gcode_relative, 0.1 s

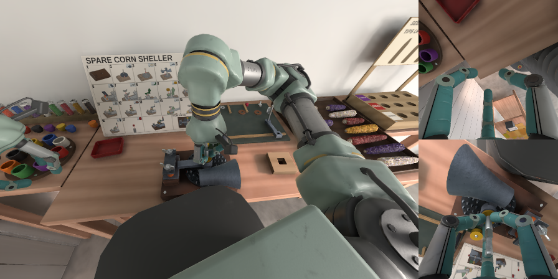R 327 -113 102, 0 0 -100, 31 95 0, 11, tips 0 -13 141, 13 5 142, -13 5 141. L 396 267 148, 1 0 -100, -27 -96 -1, 45, tips 0 30 146, 27 -15 147, -26 -16 146. Base. Head -22 47. Camera 98 -29 430, 63 -26 -73, -37 -93 0

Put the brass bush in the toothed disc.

T1 G91 G1 X0.0 Y0.0 Z0.0 A0.0 B0.0 C0.0 S14.0
T2 G91 G1 X-0.3 Y0.0 Z0.1 A0.0 B0.0 C0.0 S45.0
